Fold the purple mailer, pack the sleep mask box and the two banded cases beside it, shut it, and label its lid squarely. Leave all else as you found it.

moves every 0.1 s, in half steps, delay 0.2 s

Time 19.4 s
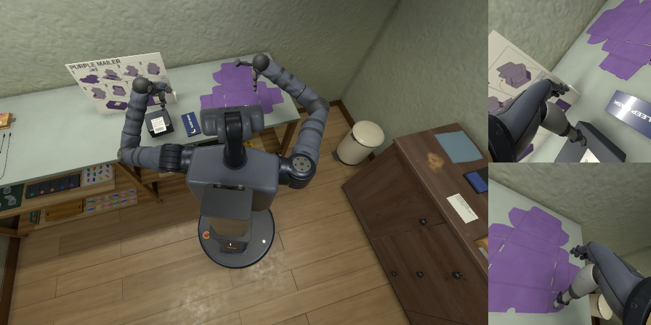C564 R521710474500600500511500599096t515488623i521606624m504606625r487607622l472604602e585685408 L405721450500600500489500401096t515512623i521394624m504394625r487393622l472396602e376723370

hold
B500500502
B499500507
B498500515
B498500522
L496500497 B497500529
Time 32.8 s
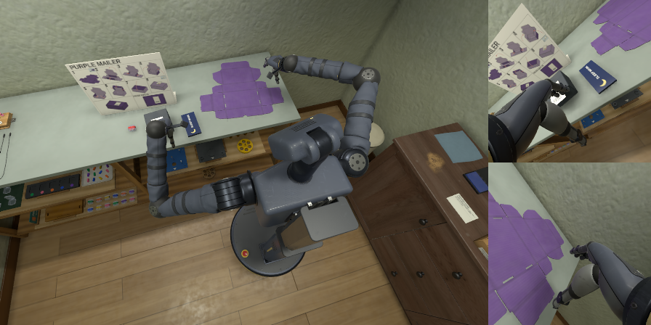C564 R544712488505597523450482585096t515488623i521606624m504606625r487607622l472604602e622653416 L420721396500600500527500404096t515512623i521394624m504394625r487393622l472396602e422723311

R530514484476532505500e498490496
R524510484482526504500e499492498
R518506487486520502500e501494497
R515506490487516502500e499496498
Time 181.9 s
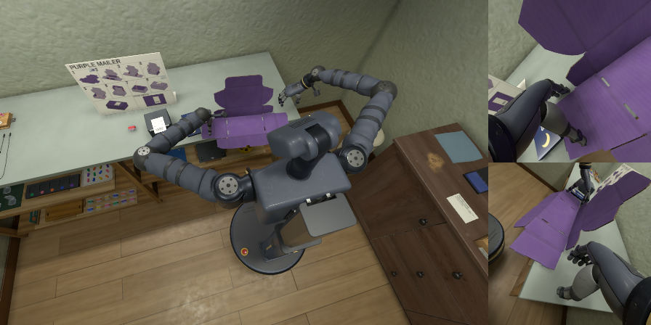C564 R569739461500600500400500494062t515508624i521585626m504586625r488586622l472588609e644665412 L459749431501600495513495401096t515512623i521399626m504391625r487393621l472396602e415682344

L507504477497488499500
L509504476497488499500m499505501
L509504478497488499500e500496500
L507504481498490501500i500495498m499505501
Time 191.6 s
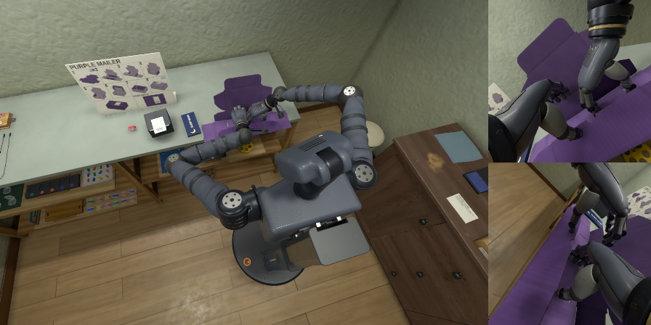C564 R523749438497600510402499481065t515506624i520588626m504585625r488586622l472588609e612669410 L503736432493587549512549414074t513499624i521410625m504410625r487410621l473412609e437705350

Lt504487501
R504526500i502490500 Lt505487501
Lt505486501
Ri502489500
Lt505485501
Lt506485500
Ri502489500
Ri502488500 Lt506484500
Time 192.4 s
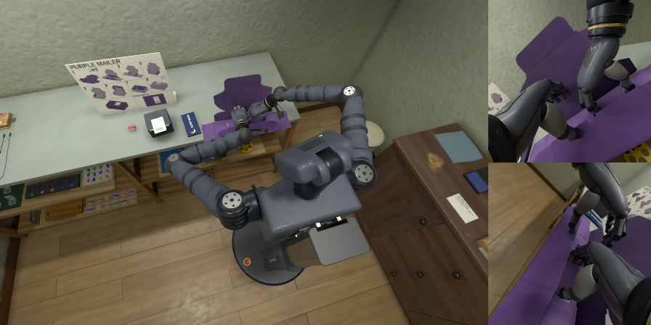C564 R523749438497600510402499481063t515507624i521587625m504585625r488586622l472588609e612669410 L503736432493588548512548413073t513498624i521410625m504410625r487410621l473411609e437705350

Rt501507500
Lt506484501
Lt506485501
L496516511504500500500t507485501
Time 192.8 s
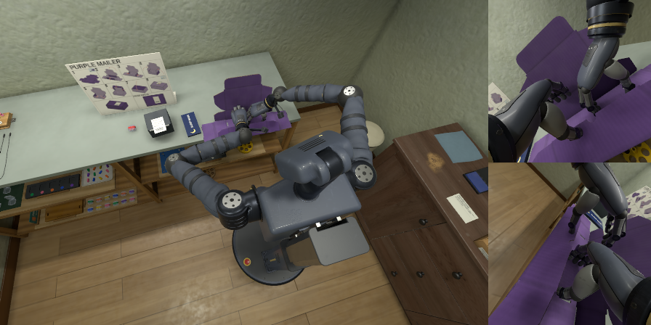C564 R523749438497599510402499481062t515508624i521585625m504585625r488586622l472588609e612669410 L503736432493588548512548413071t514497624i521410625m504410625r487410621l473411609e437705350

Ri502491500
Rt501504500 L497518512
L497516512
L497512508
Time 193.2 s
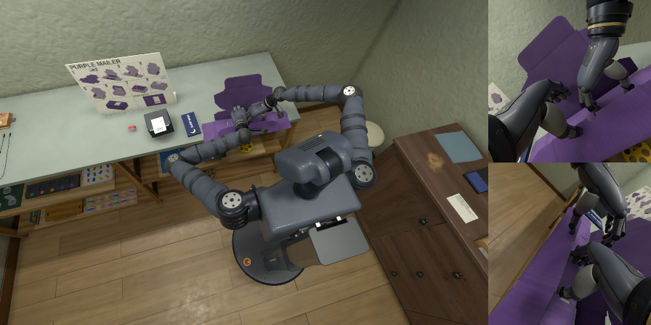C564 R523749438497600510402499481060t515510624i521584625m504585625r488586622l472588609e612669410 L502736432493587548512548413070t515496625i521410625m504410625r487410621l473411609e437705350

Rt501503500i502492500 L499506503t507486500
L503498496
Rt501502500 L504494489t505489500
L503492483t502494500
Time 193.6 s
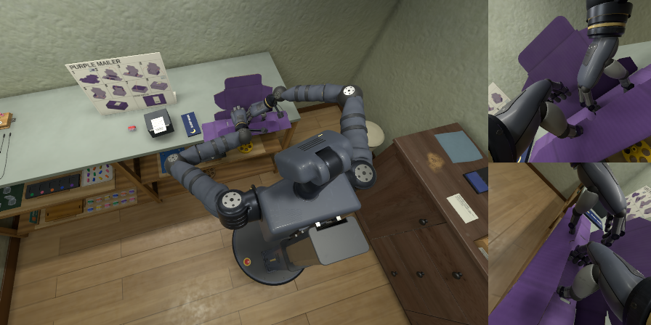C564 R523749438497600509402499481060t515510624i521584625m504585625r488586622l472588609e612668410 L502736431493587548512549413068t516493625i521410625m504410625r487410621l473411609e436705350

Ri501493500 L505492478t500499500
Rt500501500 L508496474t498502500
L508500474t497505500
Ri501494500 L506502475t497507500e496496497
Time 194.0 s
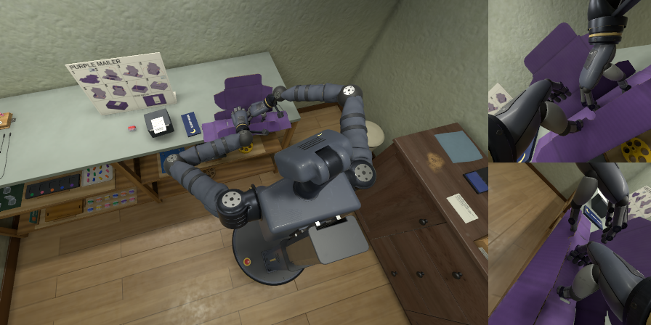C564 R523749438497600509402499481060t516510624i522584625m504585625r488586622l472588609e612668410 L503733428493587549512550414059t520485625i521410625m504410625r487410621l473411609e436705349

L504502480t497507499
Rt499500500 L503504483t497506499
L505508482t497505499
Ri501495500 L505510482t498503500
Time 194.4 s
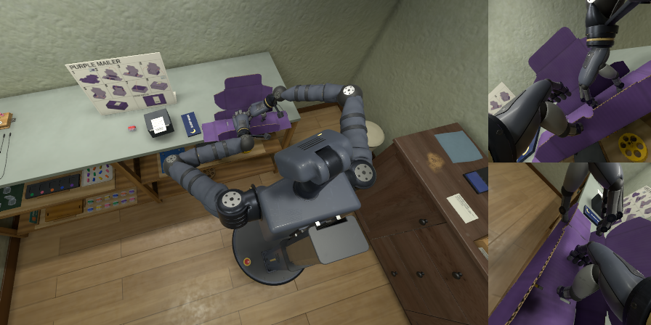C564 R523749438497600509402499481060t516510624i522584625m504585625r488586622l472588609e612668410 L505732422493587550512550414066t517492625i521410625m504410625r487410621l473410609e435705348

Rt499500500 L505510482
Rt499499500i500496500 L505512482
L503514483
L502510490t500499500
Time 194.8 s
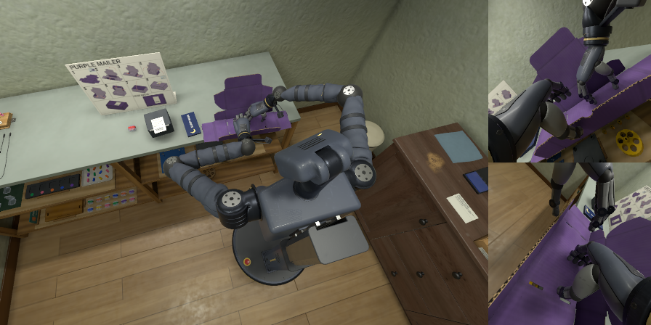C564 R523749438497600509402499481060t515509624i521584625m504585625r488586622l472588609e611668410 L506734417493587550512550414071t515497624i521410625m504410625r487410621l473410609e435707347

Ri501496501
Rt500498500i501497501 L502504504
hold
L496500502497500499500t500495500i500505500m500504500r500505500l500503500
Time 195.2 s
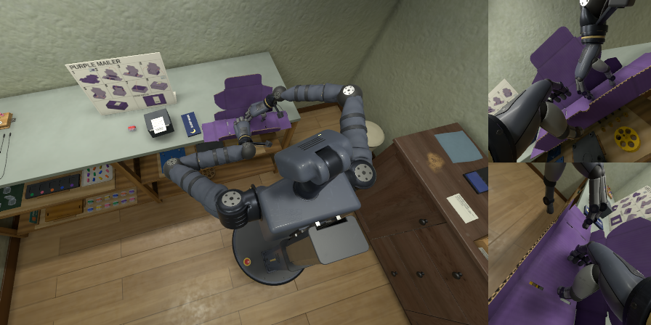C564 R523749438498600509402499480060t515509624i521584625m504585625r488586622l472588609e611668410 L506735414493587550512550414071t515496624i521410625m504410625r487410621l473410609e435708346

L471482494484502499500t500487500i500513500m500512500r500512500l500511500
Rt500497500 L442466485471504496500t500487500i500513500m500512500r500512500e453440462
Ri501498500 L425466487471502490500t500499500i500501500m499500500r500505500l500503499e440436440
Rt500496501 L415474494473502486500t501488499i500505500m500502500r500504500l500502499
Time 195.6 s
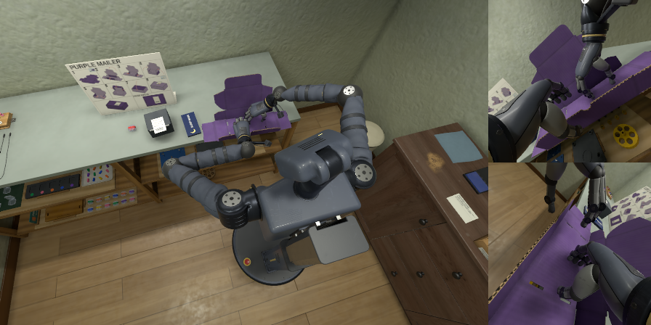C564 R523749438497600509402499480060t515510624i521584625m504585625r488586622l472588609e612668410 L504734413494589545512546412060t515491624i521416625m504415625r487416621l473415610e433706345

Ri502498501 L405486505479500479500t500499500i500503500m500504500l500502500
Ri502499501 L398498513487498473500t500497500m500505500
L395504517490498469500t500495500i500503500m500501500
L399508521493500470500t502478495i500511498m500504499
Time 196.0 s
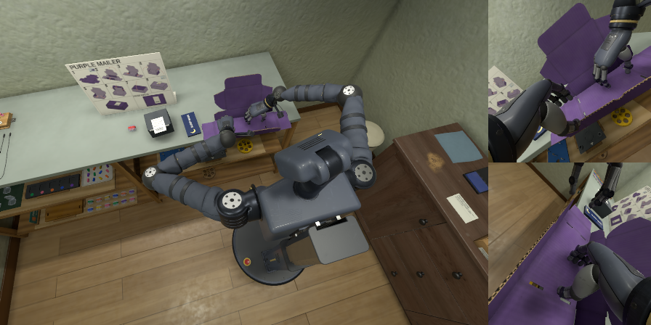C564 R523749438498600509402500480060t515510625i521584625m504585625r488586622l472588609e611668410 L486728411504596527515527405042t515480624i521424625m504421625r487423622l473422609e421695329

Rt500496499 L420528542504502476500t500501500i500499500m500501500
Ri501500500 L442550563515502480500i500496500e499512489
L453564573520504482500i500494501
Rt500501500 L457562578521506483500
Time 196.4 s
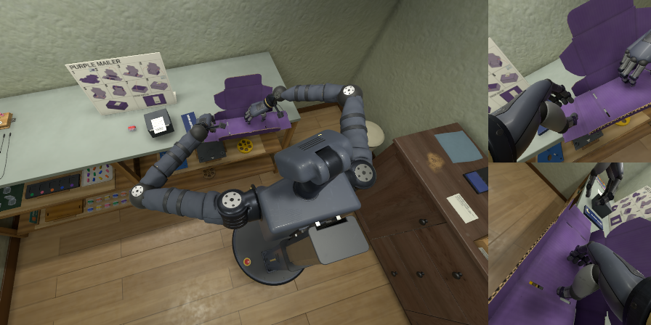C564 R523748438498600509402499480062t515508625i521584626m504585625r488586622l472588609e612668410 L466731416524594525519520404025t516469622i521431624m504426625r487424622l473422609e416692313

L466556583514506482500
Rt500501500 L482542588507506483500
Rt500502500 L511526570506504484500
Ri501500501 L537516540506504484500
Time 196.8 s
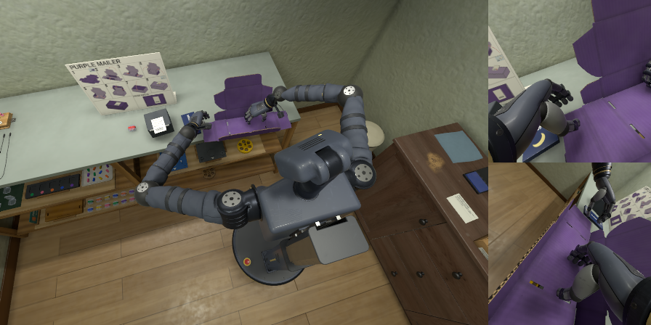C564 R523749438497600509402499480064t515506624i521585625m504585625r488586622l472588609e612669410 L457742432538586535519530406041t515481624i521425625m504425625r487424622l473422609e418697318

Rt500503500 L553512519504506485500
L557508513502504486500
L546506504
L531506494
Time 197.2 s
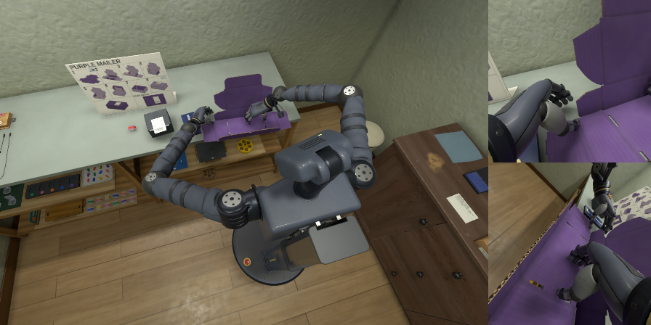C564 R523749438497600509402499480064t515507624i521586625m504585625r488586622l472588609e612669410 L463746442549579537519531407041t515481624i521425625m504425625r487424622l473422609e421700327

Rt501503500 L514502478498500501500
L509498463497500504500
Rt501503501 L512496455497498512500
L518496454496494520500
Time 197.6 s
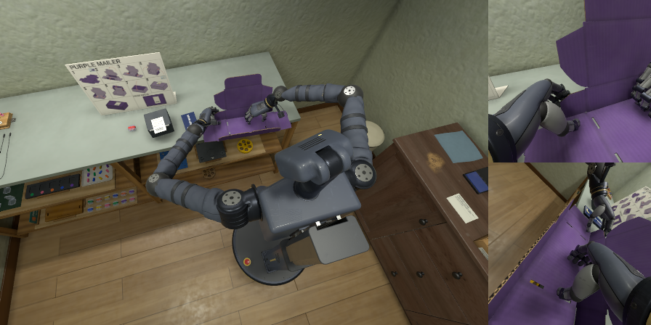C564 R523749438497600509402499480063t515507624i521586626m504585625r488586622l472588609e612669410 L471746440552577536520531407041t515481624i521425625m504425625r487424622l473422609e422704327

Ri501499500 L528498456496492520500i500502500
Rt501503500 L537500460496494520500
Rt501504500 L542502478497496512500i500504499e504508505
L546502494e510512517
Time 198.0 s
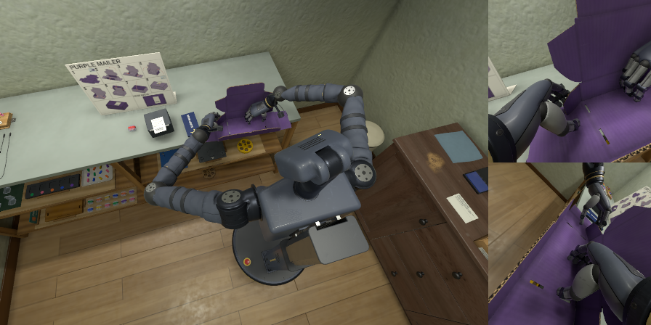C564 R523749438497600509402499480063t515507625i521586626m504585625r488586622l472588609e612669410 L474745430541584536520531407042t515481624i521422626m504425625r487424622l473422609e421708319

Ri501498500 L545500507i500504499
L543498515
L534500526i501501500
Ri501498501 L527502534i501500501
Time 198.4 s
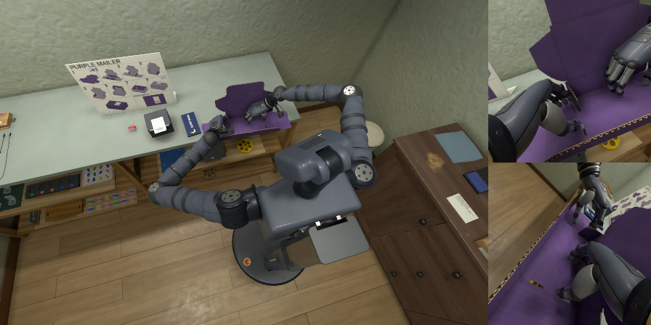C564 R523749438498600509402499480063t515507625i521586625m504585625r488586622l472588609e612668410 L483745427535586536520531407041t515481624i521426625m504425625r487424622l473422609e423711322

L520502537
Rt501505500 L514502538i500499501
L505504533
L501506526i500498500
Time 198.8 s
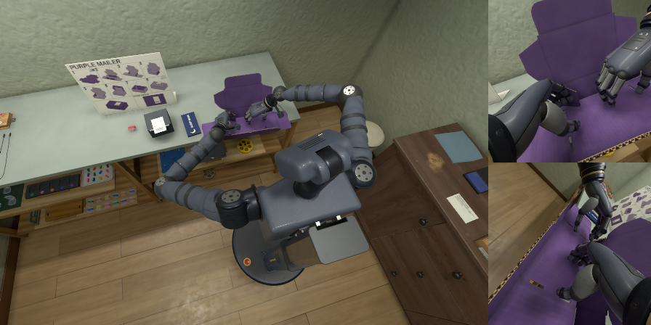C564 R523749438498600509402499480063t515507625i521586625m504585625r488586622l472588609e612668410 L490744433536586536520531407040t515481624i521427625m504425625r487424622l473422609e427714329

L500506518
L499504512
Ri501497501
hold
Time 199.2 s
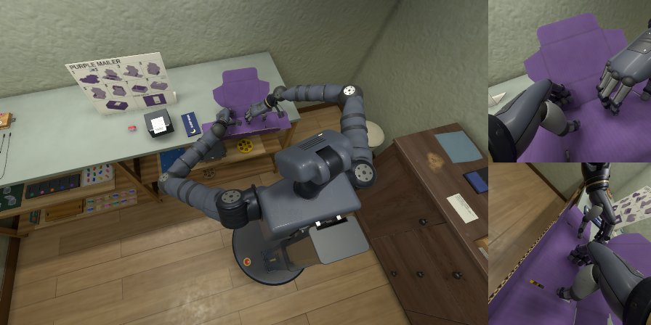C564 R523749438497600509402499480063t515508625i521586625m504585625r488586622l472588609e612668410 L491745438536586536520531407041t515481624i521426626m504425625r487424622l473422609e429714333

hold
L497502499
Ri501497500 L491498476
L479496452
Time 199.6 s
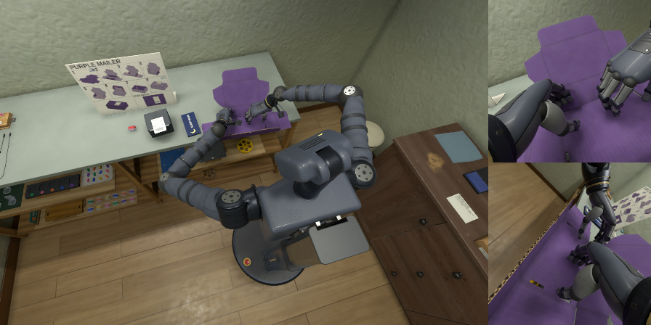C564 R523749438497600509402499480063t515508625i521586626m504585625r488586622l472588609e612669410 L491745438536586536520531407041t515481624i521425626m504425625r487424622l473422609e430714334

L460498453e466476447
L445500469
Ri501496500 L444502489
L451504504
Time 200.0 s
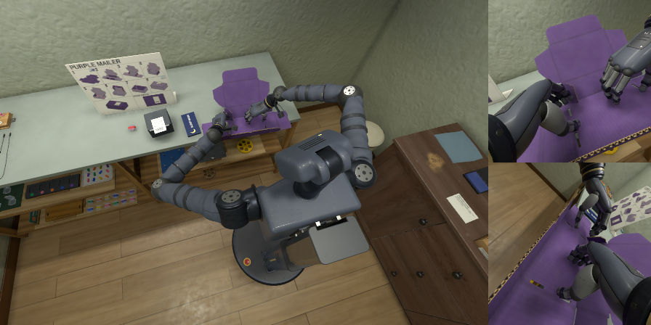C564 R523749438497600509402499480063t515508624i521586625m504585625r488586622l472588609e612668410 L484743429535586537520531407041t515481624i521425626m504425625r487424622l473422609e425712326

L468504507
Rt501506499
Ri501496501
L500504504
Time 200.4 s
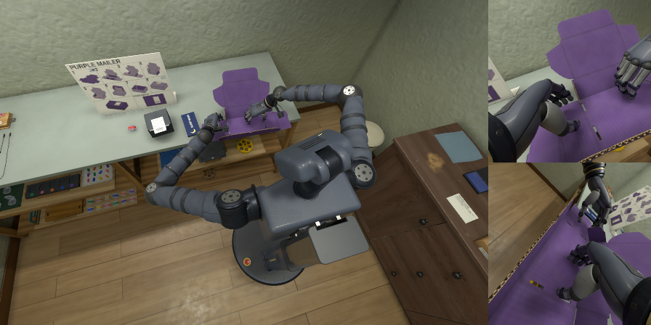C564 R523749438498600509402500480063t515507624i521586625m504585625r488586622l472588609e612668410 L476744428536586536520531407041t515481624i521425626m504425625r487424622l473422609e421708320

Rt501504500
Rt501502501 L497502504497500499500
Rt501501501 L486496502485500501500
Rt501500501 L474490501471500500500
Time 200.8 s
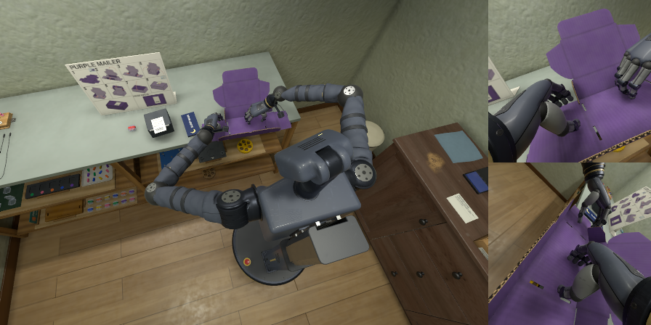C564 R523749438497600509402499480059t515511624i521585625m504585625r488586622l472588609e612669410 L476744428536586536520531407041t515481624i521425626m504425625r487424622l473422609e421708320

L470488501467498500500
Rt500499500 L470490497464498499500
Rt500498500 L473494480464500499500
Ri501498500 L473500462466502498500
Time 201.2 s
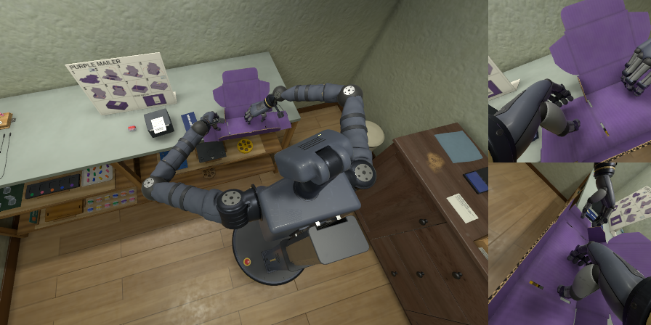C564 R523749438497600509402499480059t515511624i521585625m504585625r488586622l472588609e612668410 L471742427536592519521512403041t515481624i521425626m504425625r487424622l473422609e420702323

Rt500497500 L476508449469500499500
L485512441473500499500e489480477
Rt500496500i501499501 L505516427482500500500e485484459
L526516424e486490451
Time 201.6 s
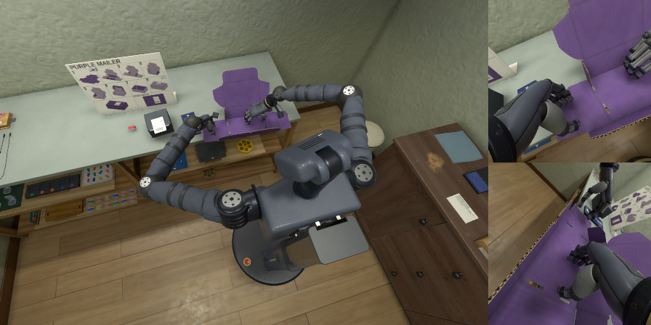C564 R523749438498600509402499480059t515511624i521584625m504585625r488586622l472588609e611668410 L466742417537593496521488403041t515481624i521425626m504425625r487424622l473422609e419697323

L544512457
Rt500497501 L555506500
L552504522
L539502526
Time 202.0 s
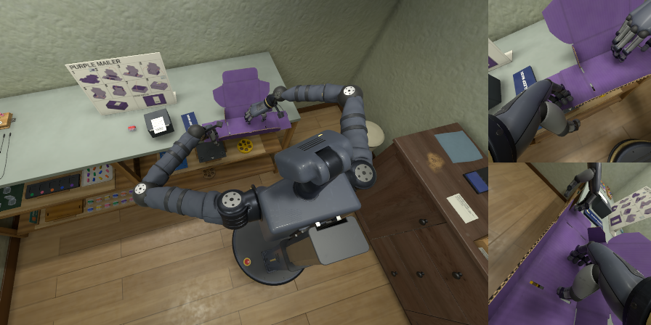C564 R523749438497600509402499480061t515508624i521585626m504585625r488586622l472588609e612669410 L472744404537593492521483404041t515481624i521425626m504425625r487424622l473422609e416694315

Rt500497500i501500500 L514502540
L494502554
L490498558
Rt500497499 L495494555
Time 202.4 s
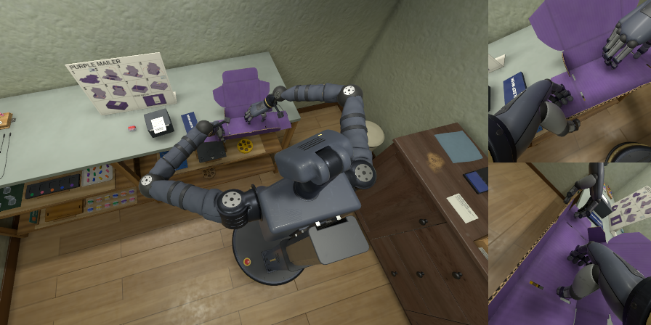C564 R523748438498600509402500480061t515508625i521585626m504585625r488586622l472588609e611668410 L478744411537593491521483404041t515481624i521425626m504425625r487424622l473422609e419697324

L505498557
L515504559
Ri501500501 L527504547t501497500
Rt500499500i501500501 L536502529500500500500t502496500
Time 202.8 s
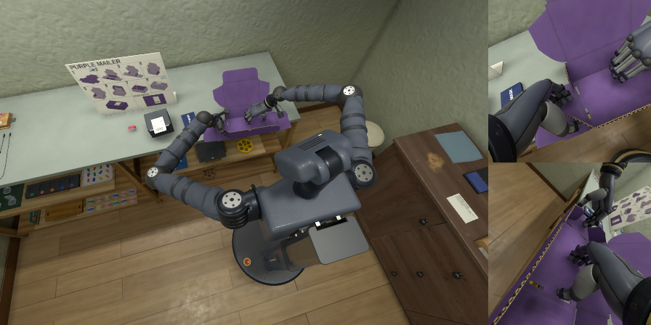C564 R523749438497600509402499480063t515507624i521585625m504585625r488586622l472588609e612668410 L478744423537592491520482404044t514484624i521425626m504425625r487424622l473422609e423698333

L541500516t502496500e516496528
Rt500500501 L544498508
Ri501501500 L542498495t502498500
L537502485
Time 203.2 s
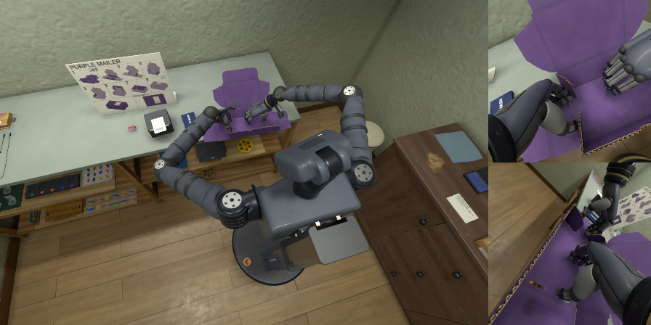C564 R523749438497600509402499480063t515507624i521585626m504585625r488586622l472588609e612669410 L486743428537593491520483404041t514481624i521425626m504425625r487424622l473422609e428699341

Rt500501500 L530504479t502500500i499500500
L525504477
L518504478t501502500
L511504481
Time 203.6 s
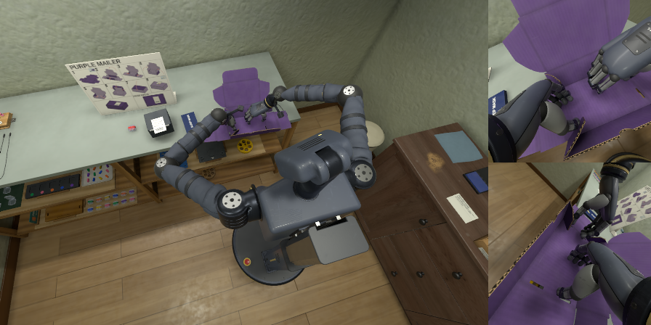C564 R523749438498600509402500480063t515507625i521585625m504585625r488586622l472588609e612668410 L494743425537593491520483404039t515479624i521425626m504425625r487424622l473422609e429699343

L506504488t500503500i501500500
L503504496t500503500
Ri501500501
Lt500503500
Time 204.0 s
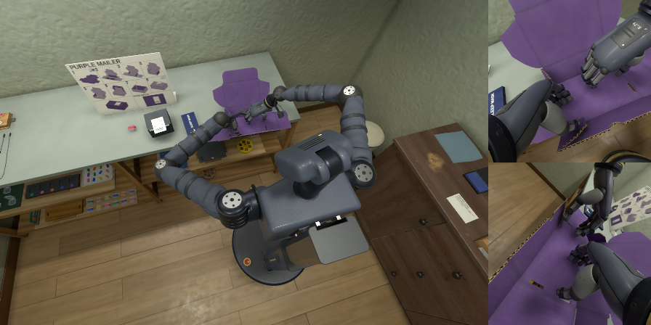C564 R523749438498600509402499480063t515507625i521586625m504585625r488586622l472588609e612668410 L496743421537593491520483404040t516480624i521425626m504425625r487424622l473422609e428700342

hold
Rt500501499 L496498506503500501500
L489480514510500502500t499502501
L482460522520500504500
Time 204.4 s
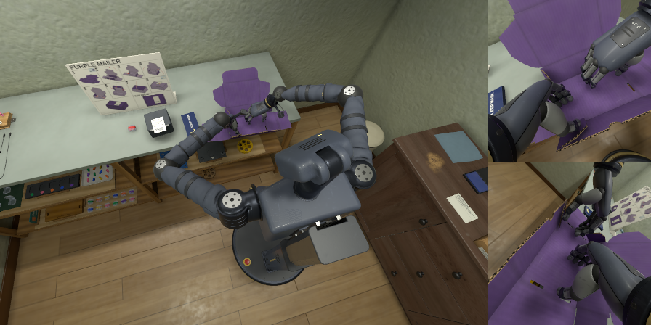C564 R523749438497600509402499480063t515507624i521586626m504585625r488586622l472588609e612669410 L496743421537593491520483404042t516482624i521425626m504425625r487424622l473422609e428700342

Rt500501500 L486446513527500505500
L491438500527500505500
L480432494522500505500t500499500e477472471
Rt500502501 L462434498517500503500
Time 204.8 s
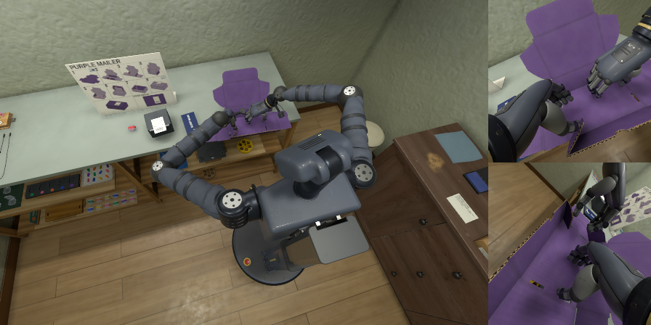C564 R523749438497600509402498480063t515508624i521586626m504585625r488586622l472588609e612669410 L494734423534594506521499402043t515483625i521425626m504425625r487424622l473422609e426698339

L436456504510500502500
L422482508t500499499
L444496509
Ri501499500
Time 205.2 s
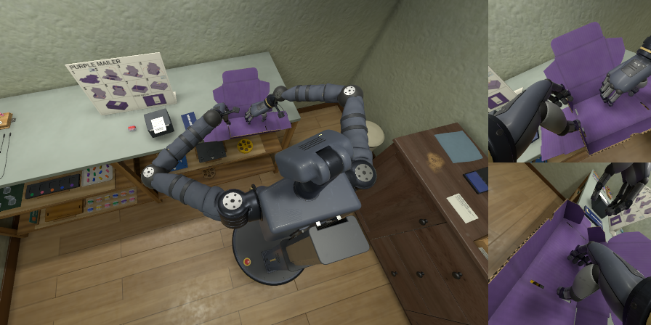C564 R523749438497600509402499480062t515508624i521586626m504585625r488586622l472588609e612669410 L483722423531594517521511403043t515482625i521425626m504425625r487424622l473422609e422693332

hold
hold
Ri502499500
hold
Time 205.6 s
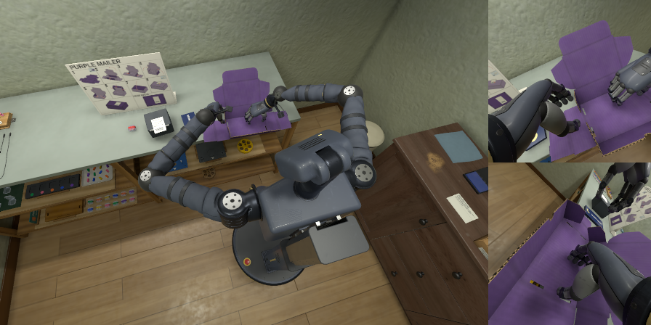C564 R523749438498600509402499480062t515508624i521586625m504585625r488586622l472588609e612668410 L479721424531594517521510403042t515482624i521425626m504425625r487424622l473422609e420692328

L498504505
L498506505
hold
Ri501499501
L500502504
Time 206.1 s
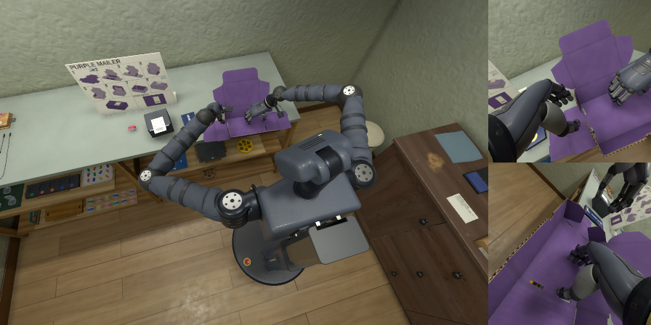C564 R523749438498600509402500480063t515508624i521586625m504585625r488586622l472588609e612668410 L479722424531594517521510403042t515482624i521425626m504425625r487424622l473422609e420692328

hold
hold
Re508530503
Rt499502500e513548505
Re517558503
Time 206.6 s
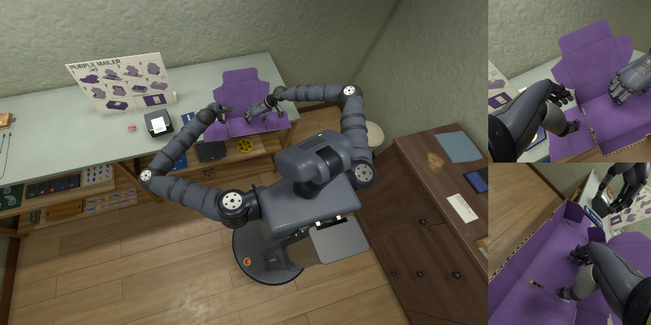C564 R523749438497600509402499480062t515508624i521586625m504585625r488586622l472588609e612668410 L479722424531594517521510403042t515482624i521425626m504425625r487424622l473422609e420692329

Re514560502
Re513560498 Le500502500
R504526498e512562497
Rt500503500e506566495 Le500500500
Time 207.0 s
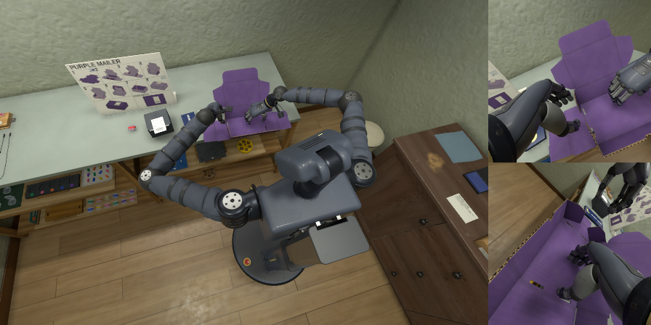C564 R523749438497600509402499480062t515508624i521586625m504585625r488586622l472588609e616679410 L479722424531594517521510403042t515482624i521425626m504425625r487424622l473422609e420692329

Re503570492
Re500564491
Re497568488
Re493570486
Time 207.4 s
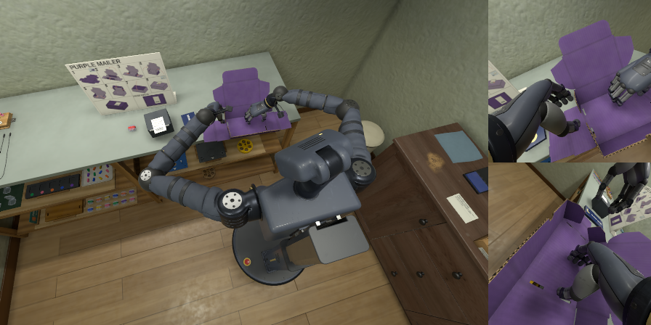C564 R523749438497600509402499480062t515508624i521585625m504585625r488586622l472588609e618691409 L479721424531594517521510403042t515482624i521425626m504425625r487424622l473422609e420692329

Re488568484
Re484568481
Re482566480
Re478566477
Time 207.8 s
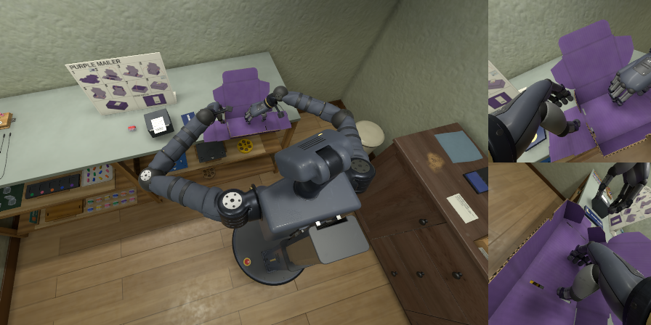C564 R523749438497600509402499480062t515508624i521585625m504585625r488586622l472588609e618704406 L479722424531594517521510403042t515482624i521425626m504425625r487424622l473422609e420692329

Re472566474
Re467562472
Re464560471
Re460558468
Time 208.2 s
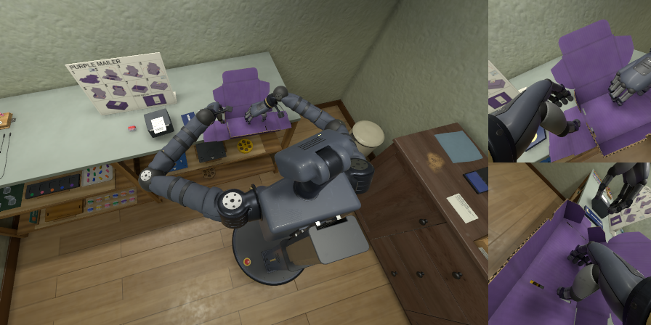C564 R523749438497600509402499480062t515508624i521586625m504585625r488586622l472588609e613717402 L479722424531594517521510403042t515482624i521425626m504425625r487424622l473422609e420692329

Ri502499500e455554466
R513510500495502494500t500509500i501492500m500493500r500493500l500492500e464536475 L502502504500508500500t500508500i500492500m500492500r500492500l500492500
R537478503487506491500t501507500i500497500m500498500r500494500l500494500e489504496 L508504507500522504500t500510500i500490500m500490500r500490500
R558458506485514492500t502525496i500485499m500494499r500494500l500495500 L513504509498532510500
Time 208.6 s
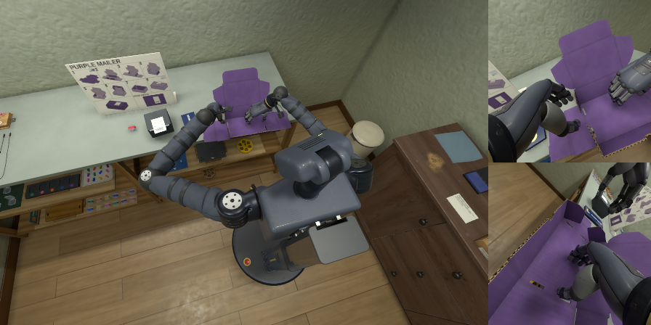C564 R523749438497600509402499480062t515508624i521586625m504585625r488586622l472588609e605728396 L479722424531594517521510403042t515482624i521425626m504425625r487424622l473422609e420692329

R571460510492524497500t504540488i499478496m500488498r500495500l500496500 L519502507498536510500l500497500
R576480510497532499500t504543483i499474494m500484497r500495500 L520502504498536510500l500497500
R576488510499536498500t499484504i500504501m500498501 L518504505499536507500
R574490511500534500500m500505502 L514504507499536507500
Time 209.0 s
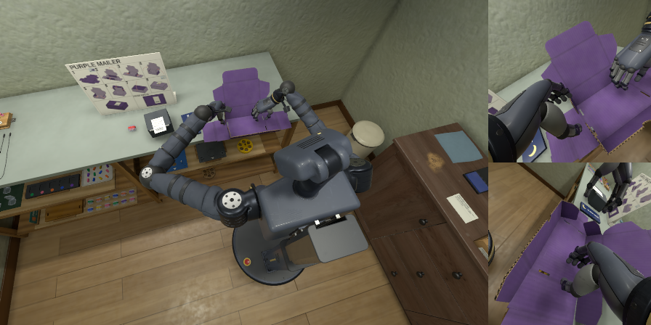C564 R534743439501600501400501491024t516535621i521571624m504577624r488579622l472580609e608729396 L481723425529595509499510400061t515491624i521415626m504415625r487415622l473414609e421692331

R574490511500534500500e551514478 L514504507498534510500
R561492511497534504500e533520476 L516502506498534510500
R535498508498532510500e518524474 L518504505498536510500
R514504507498530514500 L516504506500536509500
